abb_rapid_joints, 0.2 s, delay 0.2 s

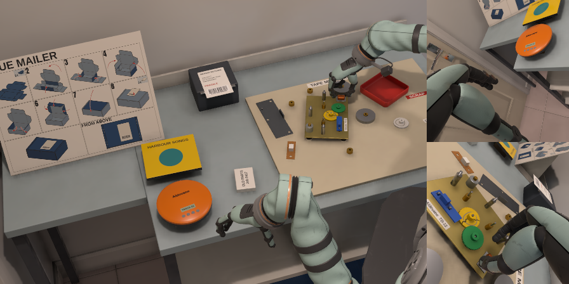R joints -12 65 4 91 102 -57 -24, 363 -511 60, 0 -1 -100, 91 42 0, 16, tips 13 18 105, 13 58 106, 5 37 62. L joints 19 -6 -19 131 43 -146 73, 391 102 194, 0 0 -100, -100 0 0, 81, tips 13 10 103, 18 -89 104, 3 -89 105. Torso joints 329. Base. Camera 84 775 1222, 33 -62 -71, -92 -39 -8
T_ROB_R: MoveAbsJ [-11.6,64.5,3.7,91.0,102.3,-56.8,-24.1], vmax, fine, tool0;
T_ROB_R: g_MoveTo 16.5;
T_ROB_R: Set_thumb [12.8,18.4,104.7];
T_ROB_R: Set_index [12.5,58.2,105.7];
T_ROB_R: Set_middle [5.1,36.7,62.0];
T_ROB_L: MoveAbsJ [18.5,-6.0,-18.8,131.0,42.7,-146.1,73.0], vmax, fine, tool0;
T_ROB_L: g_MoveTo 80.6;
T_ROB_L: Set_thumb [12.8,10.3,103.3];
T_ROB_L: Set_index [17.8,-89.0,104.3];
T_ROB_L: Set_middle [3.4,-89.5,105.3];
Set_torso [328.8];
Set_base [0.0,0.0,0.0];

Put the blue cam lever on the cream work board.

T_ROB_R: MoveAbsJ [-18.6,66.1,2.2,111.2,79.6,-50.9,7.5], vmax, fine, tool0;
T_ROB_R: g_MoveTo 8.6;
T_ROB_R: Set_thumb [12.8,23.5,104.7];
T_ROB_R: Set_index [12.6,52.5,105.6];
T_ROB_R: Set_middle [5.1,36.7,62.1];
T_ROB_L: MoveAbsJ [18.6,-5.9,-18.8,131.0,42.6,-146.1,73.0], vmax, fine, tool0;
Set_base [0.0,-0.1,0.0];
